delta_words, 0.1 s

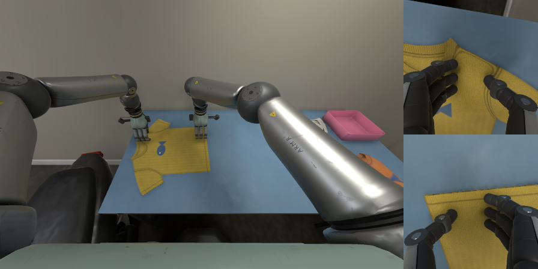R -5 575 515, 0 100 -3, 6 -3 -100, 41, tips 0 -30 145, 23 28 147, 0 29 147, -23 28 147. L -315 575 497, 0 100 -3, -7 3 100, 39, tips 0 29 145, 23 -28 146, 0 -28 146, -23 -28 146. Base. Head 0 49. Camera 600, 0 75 66, 100 0 0

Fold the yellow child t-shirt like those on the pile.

R left 1 down 3 near 1 open 1t500500500i500500500m500501500r500500500 L down 4 open 1t500500500i500500500m500500500r500501500 E501500
